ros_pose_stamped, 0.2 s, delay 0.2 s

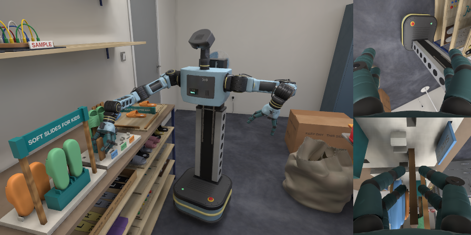R 753 -245 79, 61 15 -78, -20 98 3, 20, tips 19 -18 130, 19 18 131, -19 18 131, -19 -18 131. L 243 414 137, -14 -37 -92, 6 -93 36, 112, tips 19 66 131, 19 -66 131, -19 -66 131, -19 66 131. Base. Camera 1350 528 594, -81 -46 -37, -49 87 -2
right_pose: {position: {x: 0.7533, y: -0.2446, z: 0.0788}, orientation: {x: -0.093, y: 0.938, z: 0.047, w: 0.331}}
right_gripper: {position: 0.0196}
right_thumb: {thumb_x: 0.0186, thumb_y: -0.0178, thumb_z: 0.1305}
right_index: {index_x: 0.0186, index_y: 0.0179, index_z: 0.1309}
right_middle: {middle_x: -0.0186, middle_y: 0.0181, middle_z: 0.1312}
right_ring: {ring_x: -0.0186, ring_y: -0.0181, ring_z: 0.1314}
left_pose: {position: {x: 0.2426, y: 0.4137, z: 0.1374}, orientation: {x: 0.980, y: 0.019, z: -0.073, w: 0.186}}
left_gripper: {position: 0.1117}
left_thumb: {thumb_x: 0.0186, thumb_y: 0.0661, thumb_z: 0.1310}
left_index: {index_x: 0.0186, index_y: -0.0661, index_z: 0.1310}
left_middle: {middle_x: -0.0186, middle_y: -0.0661, middle_z: 0.1310}
left_ring: {ring_x: -0.0186, ring_y: 0.0661, ring_z: 0.1310}
base: {forward: 0.0000, left: 0.0000, turn_left: 0.000}

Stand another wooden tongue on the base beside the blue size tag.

right_pose: {position: {x: 0.7159, y: -0.2509, z: 0.1256}, orientation: {x: -0.094, y: 0.938, z: 0.047, w: 0.331}}
right_gripper: {position: 0.0206}
right_thumb: {thumb_x: 0.0186, thumb_y: -0.0188, thumb_z: 0.1306}
right_index: {index_x: 0.0186, index_y: 0.0184, index_z: 0.1310}
right_middle: {middle_x: -0.0186, middle_y: 0.0187, middle_z: 0.1312}
right_ring: {ring_x: -0.0186, ring_y: -0.0184, ring_z: 0.1313}
left_pose: {position: {x: 0.2424, y: 0.4137, z: 0.1374}, orientation: {x: 0.980, y: 0.019, z: -0.073, w: 0.186}}
